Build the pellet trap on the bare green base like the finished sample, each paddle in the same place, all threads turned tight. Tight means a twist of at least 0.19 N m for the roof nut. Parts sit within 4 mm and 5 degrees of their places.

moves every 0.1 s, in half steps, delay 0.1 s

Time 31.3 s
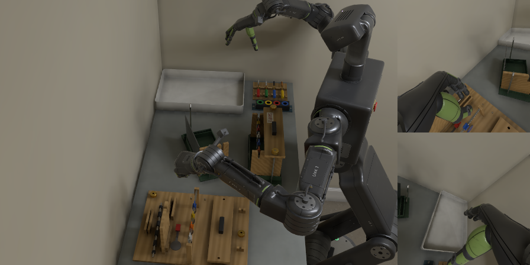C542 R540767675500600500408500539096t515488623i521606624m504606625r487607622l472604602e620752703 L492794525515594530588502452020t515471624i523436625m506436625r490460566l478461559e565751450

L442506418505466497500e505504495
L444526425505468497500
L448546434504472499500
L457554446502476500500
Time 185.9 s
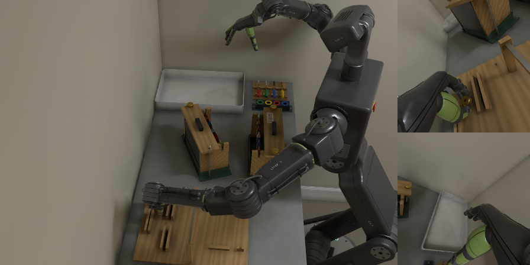C542 R539767675500600500408500539096t515488623i521606624m504606625r487607622l472604602e620752703 L465839527500600499513499401018t515470624i524438626m506437625r490460563l479461556e531768477

L548422547500484500500m500506498r500500497l500500498
L555424552500482500500t502487497l500500498
L559426555500482500500r500499497l500499498
L560428558500480498500t502485496i498508497m500507497
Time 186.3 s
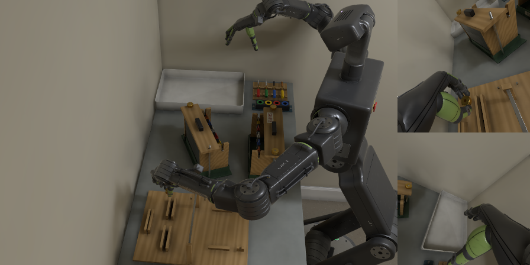C542 R540767675500600500408500539096t515488623i521606624m504606625r487607622l472604602e620752703 L474824537499600499524499403017t514471624i524439626m506438625r491460559l479461553e536760470

L562430558500480498500t502483495i498509497r499499498l500499499
L562432560502480499500m500508497r499499499l500499499
L564434561502478500500
L567444564500476500500r500498499
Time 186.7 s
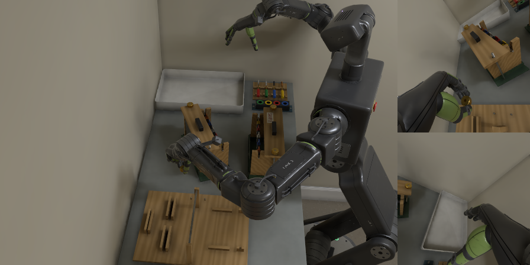C542 R540767675500600500408500539096t515488623i521606624m504606625r487607622l472604602e620752703 L486809550499600500538500407017t515470624i524439626m506438625r490459557l479459552e538756467

L570458568500476498500e476484521
L570476568500476498500
L564490561500478498500
L550496547500482498500
